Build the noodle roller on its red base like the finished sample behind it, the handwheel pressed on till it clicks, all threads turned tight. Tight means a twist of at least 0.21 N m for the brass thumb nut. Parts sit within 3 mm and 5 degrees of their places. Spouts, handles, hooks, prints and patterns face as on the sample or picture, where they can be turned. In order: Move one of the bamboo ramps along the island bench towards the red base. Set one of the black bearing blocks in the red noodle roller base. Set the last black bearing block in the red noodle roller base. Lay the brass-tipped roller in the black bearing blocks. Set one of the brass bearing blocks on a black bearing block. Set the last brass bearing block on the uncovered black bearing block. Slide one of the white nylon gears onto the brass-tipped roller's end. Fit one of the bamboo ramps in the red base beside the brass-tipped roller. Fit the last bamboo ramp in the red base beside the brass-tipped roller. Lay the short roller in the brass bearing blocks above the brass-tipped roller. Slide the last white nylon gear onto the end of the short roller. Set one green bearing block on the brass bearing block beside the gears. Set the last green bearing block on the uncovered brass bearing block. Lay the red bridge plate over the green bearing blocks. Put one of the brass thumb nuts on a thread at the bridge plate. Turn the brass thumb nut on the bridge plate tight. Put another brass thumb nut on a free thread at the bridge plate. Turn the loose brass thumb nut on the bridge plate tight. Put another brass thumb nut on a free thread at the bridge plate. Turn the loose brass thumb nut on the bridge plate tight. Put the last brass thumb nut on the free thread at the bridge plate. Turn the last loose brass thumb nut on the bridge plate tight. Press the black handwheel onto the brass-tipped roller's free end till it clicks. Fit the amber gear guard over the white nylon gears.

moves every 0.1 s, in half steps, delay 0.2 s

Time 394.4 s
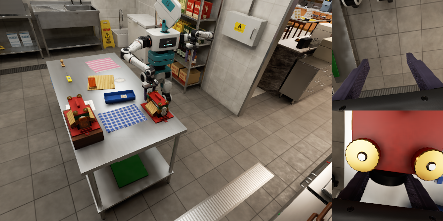C539 R487741583500600500414500449068e431662632 L581687681500600500585500552080e632638733

R505498490
R511498482
R513500481
R511500482
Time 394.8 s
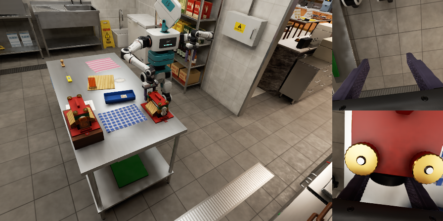C539 R488741581501600500414500449068e433662631 L581687681500600500585500552080e632638733

R510498484
R507498486
R508498485497500500500
R511498482
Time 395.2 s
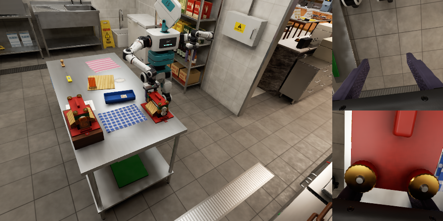C539 R490741579500600500414500449068e436662630 L581687682500600500585500552080e632638733

R513498481
hold
hold
hold
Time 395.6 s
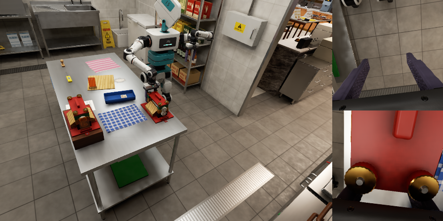C539 R490741579499600501414500449068e437663630 L581687682500600500585500552080e632638733

R513498481
R513498478
R516498475
R517498471
R520498469
hold
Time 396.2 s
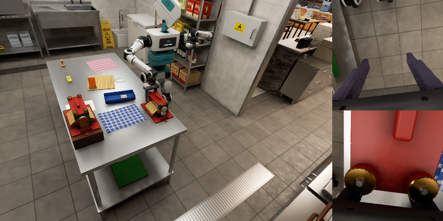C539 R490741578499600501414500448068e438663629 L581687682500600500585500552080e632638733

R519498467
hold
hold
R514498477
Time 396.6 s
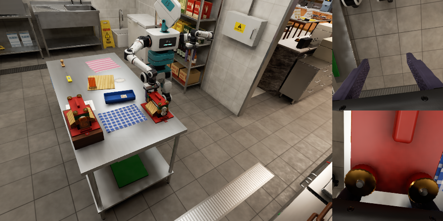C539 R490741578498600502414500448068e439663629 L581687682500600500585500552080e632638733

R510498484
R506498492
R502498499
R501498502
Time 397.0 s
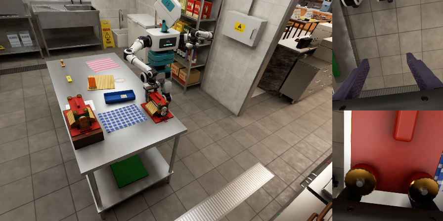C539 R490741578499600501414500448068e437663629 L581687682500600500585500552080e632638733

R498498504
R497498508
R495498507
R497498505
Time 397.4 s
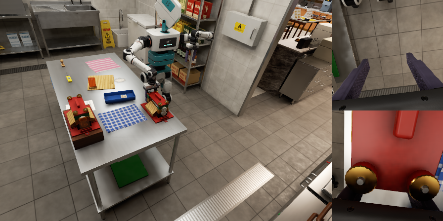C539 R489741579500600500414500448068e436663630 L581687681500600500585500552080e632638733

hold
R497498505
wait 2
R500498500
R503498495499500498515
hold
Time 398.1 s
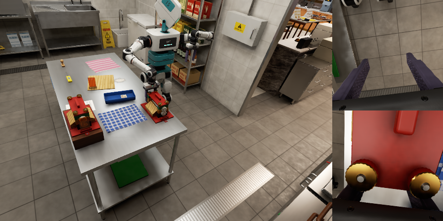C539 R489741579500600500414500448068e435663630 L581687681500600500585500552080e632638733

R503498495
hold
hold
hold
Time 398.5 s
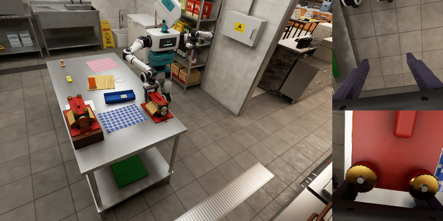C539 R490741578500600499414500448083e436663630 L581687681500600500585500552080e632638733

hold
hold
R500474500
R500444500
R500418500e496464501 Le500500500
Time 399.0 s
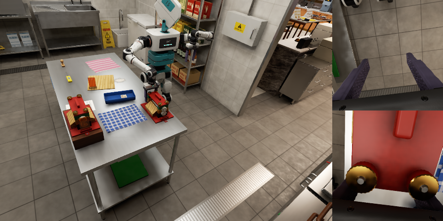C539 R490739578500600499414500448083e436662630 L581687681500600500585500552080e632638733

R498406501
R493400504
R481404509500500500506
R451428517499504498500
